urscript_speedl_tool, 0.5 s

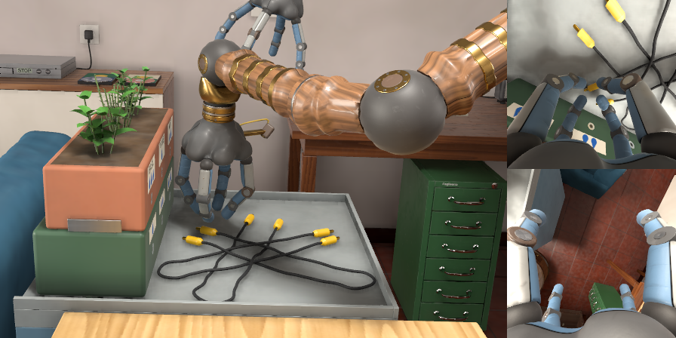R 21 221 1663, -31 95 9, 35 2 94, 195, tips 0 -110 179, 109 0 179, 0 109 179, -109 0 179. L -62 456 1214, -4 100 9, 97 6 -25, 34, tips 0 27 179, 27 0 179, 0 -27 179, -26 0 179. Camera 510, 1 30 96, 100 -3 0

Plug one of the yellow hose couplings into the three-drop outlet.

speedl(in_tool([0.000, 0.000, 0.000, 0.00, 0.00, 0.00]), a=5) # right
rq_move(0) # right
set_thumb([0.000, 0.000, 0.000]) # right
set_index([0.000, 0.000, 0.000]) # right
set_middle([0.000, 0.000, 0.000]) # right
set_ring([0.000, 0.000, 0.000]) # right
speedl(in_tool([-0.004, 0.000, 0.064, 0.00, 0.00, 0.00]), a=5) # left
rq_move(211) # left
set_thumb([0.000, 0.000, 0.000]) # left
set_index([0.000, 0.000, 0.000]) # left
set_middle([0.000, 0.000, 0.000]) # left
set_ring([0.000, 0.000, 0.000]) # left
